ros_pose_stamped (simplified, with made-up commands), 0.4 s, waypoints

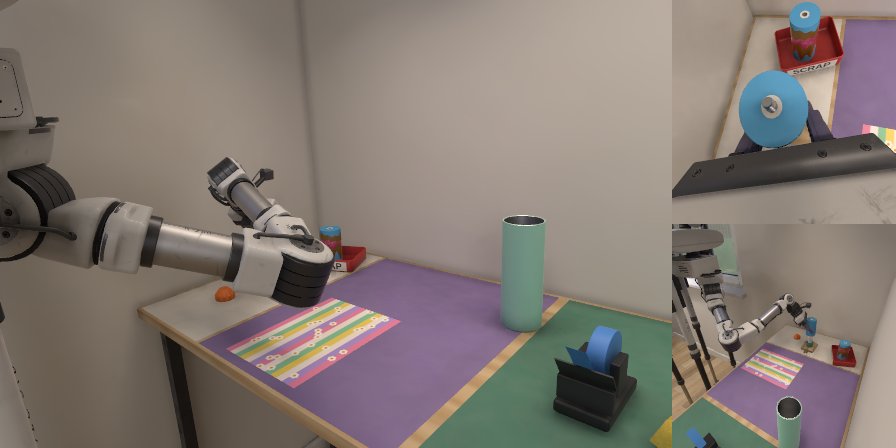R 803 78 938, 66 9 -75, 14 -99 0, 49. Base. Camera -19 -624 1232, 82 52 -25, 52 -85 -7
pose: {position: {x: 0.8025, y: 0.0779, z: 0.9376}, orientation: {x: -0.933, y: -0.067, z: -0.353, w: 0.025}}
gripper: {position: 0.0492}
base: {forward: 0.0000, left: 0.0000, turn_left: 0.000}

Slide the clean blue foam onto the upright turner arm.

pose: {position: {x: 0.8026, y: 0.0779, z: 0.9379}, orientation: {x: -0.933, y: -0.067, z: -0.353, w: 0.024}}
gripper: {position: 0.0799}
